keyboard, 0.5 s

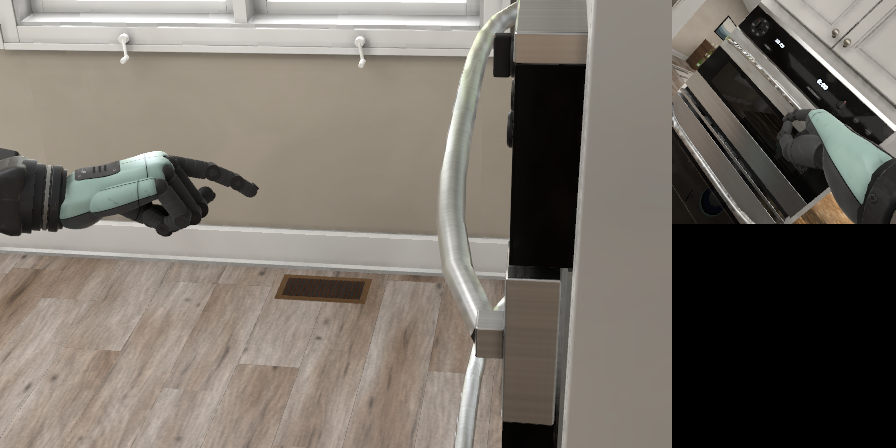R -151 493 880, 64 77 3, 74 -62 26, 0, tips 33 78 94, 29 110 122, 6 40 64, -10 37 59, -22 38 55. Camera 1843, -2 48 88, 100 5 0

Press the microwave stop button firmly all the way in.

> d41 r55 s90 i3 e7 l16
